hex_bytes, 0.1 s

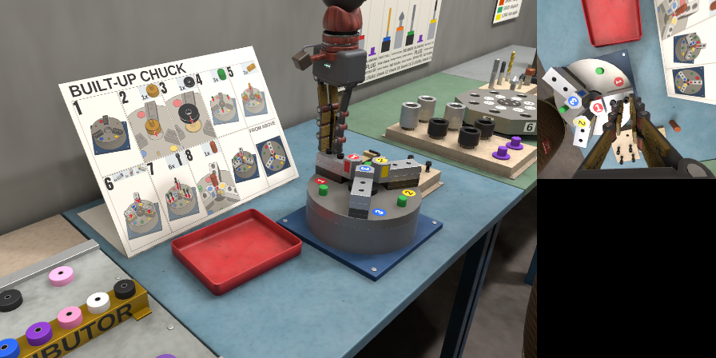R 127 355 822, 1 100 -1, -55 1 84, 12. Camera 507, 0 47 88, 100 -1 0

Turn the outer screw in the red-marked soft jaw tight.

8078157FE8047F9534CD8
